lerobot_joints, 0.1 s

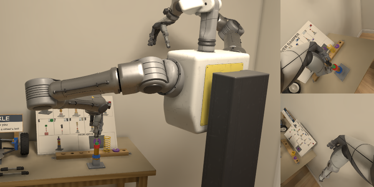R joints 94 74 -47 110 -94 98 -122, 525 -203 584, 0 0 -100, 100 0 0, 104, tips 9 -10 133, 25 112 135, 7 113 135, -11 113 131. L joints 54 61 -78 126 40 -48 44, 550 130 168, -1 0 -100, -69 72 1, 23, tips 15 -31 135, 25 -70 135, 7 -71 136, -11 -44 71. Torso joints 830. Base. Camera -839 1092 734, 74 -64 -21, -65 -76 6
{"right_j1.pos": 93.7, "right_j2.pos": 73.6, "right_j3.pos": -47.2, "right_j4.pos": 110.4, "right_j5.pos": -93.7, "right_j6.pos": 98.1, "right_j7.pos": -122.3, "right_grip.pos": 100, "right_thumb_x.pos": 8.8, "right_thumb_y.pos": -10.0, "right_thumb_z.pos": 133.1, "right_index_x.pos": 24.9, "right_index_y.pos": 112.3, "right_index_z.pos": 134.9, "right_middle_x.pos": 6.5, "right_middle_y.pos": 112.7, "right_middle_z.pos": 135.3, "right_ring_x.pos": -11.4, "right_ring_y.pos": 113.1, "right_ring_z.pos": 131.3, "left_j1.pos": 53.9, "left_j2.pos": 60.9, "left_j3.pos": -77.6, "left_j4.pos": 125.9, "left_j5.pos": 40.2, "left_j6.pos": -47.8, "left_j7.pos": 43.9, "left_grip.pos": 22, "left_thumb_x.pos": 15.4, "left_thumb_y.pos": -31.4, "left_thumb_z.pos": 134.5, "left_index_x.pos": 25.5, "left_index_y.pos": -70.3, "left_index_z.pos": 135.5, "left_middle_x.pos": 6.9, "left_middle_y.pos": -70.6, "left_middle_z.pos": 135.6, "left_ring_x.pos": -10.8, "left_ring_y.pos": -43.7, "left_ring_z.pos": 71.4, "t1.pos": 830.0, "forward.pos": 0.0, "left.pos": 0.0, "turn_left.pos": 0.0}

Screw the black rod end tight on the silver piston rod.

{"right_j1.pos": 93.8, "right_j2.pos": 73.5, "right_j3.pos": -47.2, "right_j4.pos": 110.3, "right_j5.pos": -93.7, "right_j6.pos": 98.2, "right_j7.pos": -122.4, "right_grip.pos": 100, "right_thumb_x.pos": 8.8, "right_thumb_y.pos": -9.9, "right_thumb_z.pos": 133.1, "right_index_x.pos": 24.9, "right_index_y.pos": 112.2, "right_index_z.pos": 134.9, "right_middle_x.pos": 6.5, "right_middle_y.pos": 112.7, "right_middle_z.pos": 135.4, "right_ring_x.pos": -11.4, "right_ring_y.pos": 113.0, "right_ring_z.pos": 131.4, "left_j1.pos": 47.5, "left_j2.pos": 54.2, "left_j3.pos": -72.9, "left_j4.pos": 128.9, "left_j5.pos": 23.9, "left_j6.pos": -70.7, "left_j7.pos": 72.6, "left_grip.pos": 22, "left_thumb_x.pos": 15.5, "left_thumb_y.pos": -31.4, "left_thumb_z.pos": 134.6, "left_index_x.pos": 26.0, "left_index_y.pos": -70.7, "left_index_z.pos": 135.0, "left_middle_x.pos": 6.9, "left_middle_y.pos": -70.6, "left_middle_z.pos": 135.6, "left_ring_x.pos": -10.8, "left_ring_y.pos": -43.7, "left_ring_z.pos": 71.5, "t1.pos": 829.1, "forward.pos": 0.2, "left.pos": 0.0, "turn_left.pos": 0.0}
